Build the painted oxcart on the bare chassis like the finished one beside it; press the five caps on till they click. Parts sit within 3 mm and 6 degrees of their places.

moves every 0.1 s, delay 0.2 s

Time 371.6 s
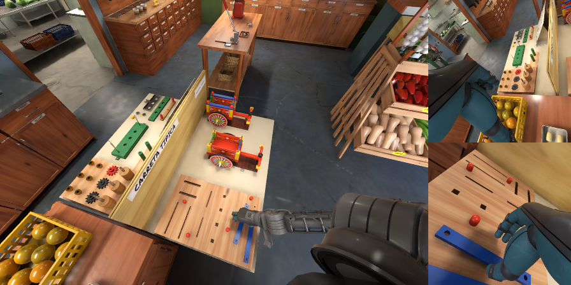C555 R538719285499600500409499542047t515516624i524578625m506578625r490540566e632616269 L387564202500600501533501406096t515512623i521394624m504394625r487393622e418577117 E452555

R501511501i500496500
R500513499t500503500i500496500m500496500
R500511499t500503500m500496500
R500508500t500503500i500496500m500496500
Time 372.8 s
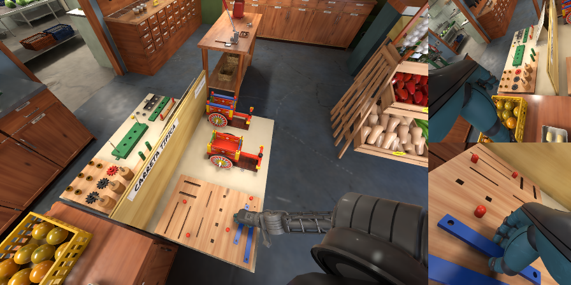C555 R539727285500600500409500541022t515527624i523565625m506563625r490540566e629620268 L387564202500600501533501406096t515512623i521394624m504394625r487393622e418577117 E452555

Rt500500501i500501500m500499500
Rt501510498i500499499m500497498
Rt501518496i499495498m500493497r500500497
Rt502523493i499491498m499490496
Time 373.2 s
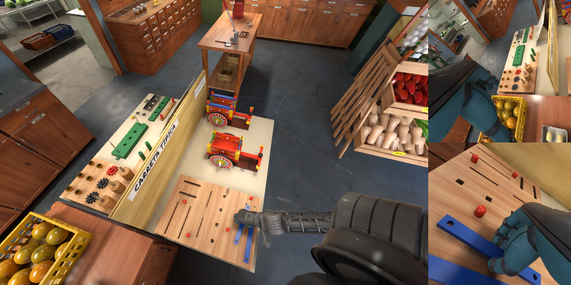C555 R539726285500600500409500541022t515525625i523563625m506561625r490540566e629620268 L387564202500600501533501406096t515512623i521394624m504394625r487393622e418577117 E452555

Rt501520494i499491498m499489496r500500497
Ri499491497m499488495r500500497
Ri499491497
R500498500m500489495r500500497
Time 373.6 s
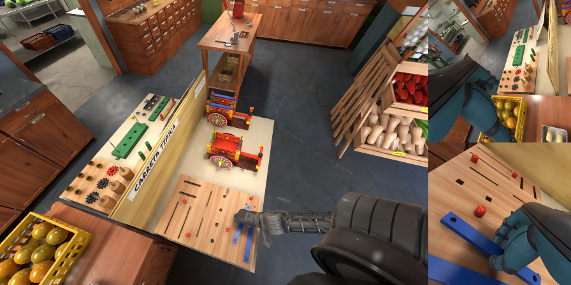C555 R539726285500600500409500541017t516529624i524562625m506560625r490540562e629620268 L387564202500600501533501406096t515512623i521394624m504394625r487393622e418577117 E452555

R500487503499502500500r500501497
R499475508500504499500
R498469523500508499500
R496469538500512500500r500501498
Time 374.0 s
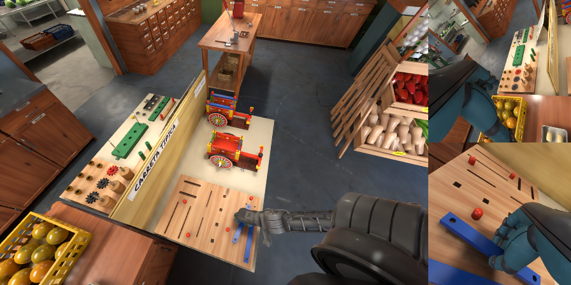C555 R539723286500600500409500542017t516529624i524561625m506560625r490541559e630618269 L387564202500600501533501406096t515512623i521394624m504394625r487393622e418577117 E452555

R494469548500514500500e502490521
R494469549500516500500e500492521
R494468550500518500500r500501499
R494468549500519500500
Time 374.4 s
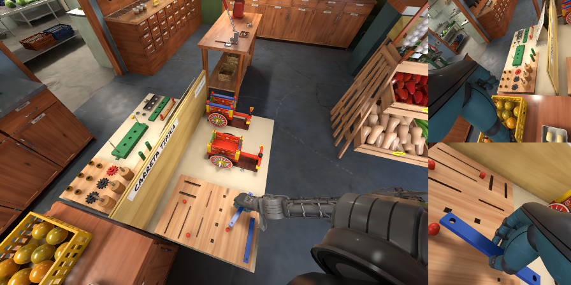C555 R537709303501600500419501558017t516529624i524561625m506560625r490542557e633613276 L387564202500600501533501406096t515512623i521394624m504394625r487393622e418577117 E452555

R494469549501520500500
R494469550501520500500
R494469549500521500500e489509513
R494469550500521500500e485511515
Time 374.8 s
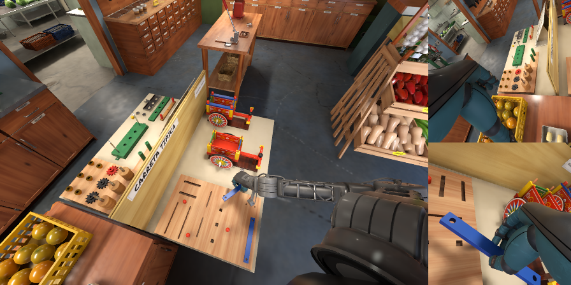C555 R534694327500600500442500582017t516529624i524561625m506560625r490543556e630613282 L387564201500600501533501406096t515512623i521394624m504394625r487393622e418577117 E452555

R494471550500521500500e480515516
R494474551501522500500e476517518
R494478554501522499500
R493483556500521499500
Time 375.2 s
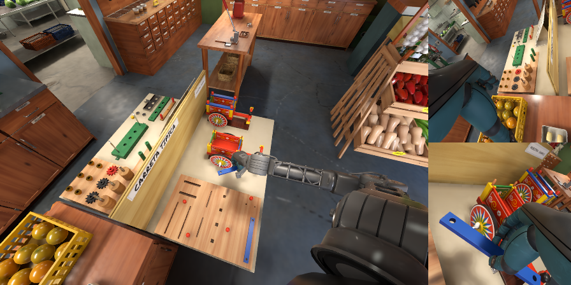C555 R531681349500600500472500596017t516529624i524561625m506560625r490543556e622619290 L387564202500600501533501406096t515512623i521394624m504394625r487393622e418577117 E452555

R492489557500520500500
R492494557501519500500
R493497558501518500500
R493499558501516500500
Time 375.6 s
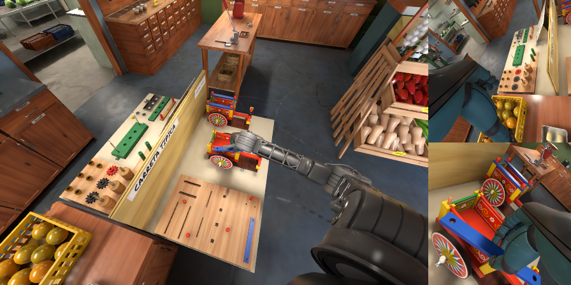C555 R528675374500600500502500600017t516529624i524561625m506560625r490543556e605627300 L387564202500600501533501406096t515512623i521394624m504394625r487393622e418577117 E452555

R492500556501514500500
R493502550500513499500
R496509535501509499500
R498516518501505500500
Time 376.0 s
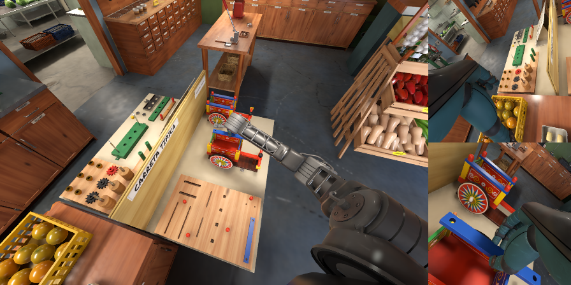C555 R525675398500600499525501597017t516529624i524561625m506560625r490543556e585628310 L387564202500600501533501406096t515512623i521394624m504394625r487393622e418577117 E452555

R499513505501502500500
R500504502501501500500
hold
hold
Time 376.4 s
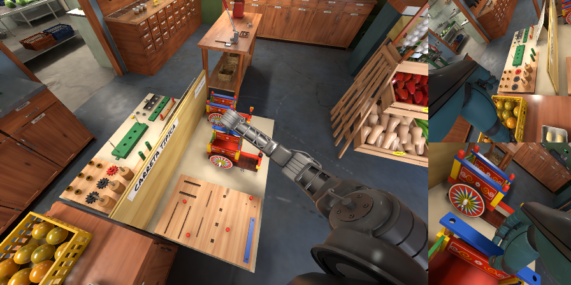C555 R525680403500600500530500595017t516529624i524561625m506560625r490543556e580628312 L387564202500600501533501406096t515512623i521394624m504394625r487393622e418577117 E452555

hold
R501502500501496501500
R502504500501492502500
R503506500501494501500
R501506500t500520493
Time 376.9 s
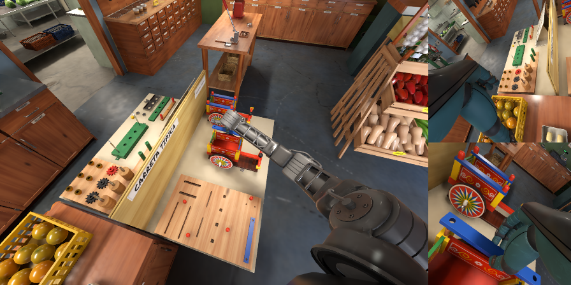C555 R525680403499600501526500597017t516529624i524561625m506560625r490543556e582628311 L387564202500600501533501406096t515512623i521394624m504394625r487393622e418577117 E452555

R499506500
R500506500
R500506500
R500506500
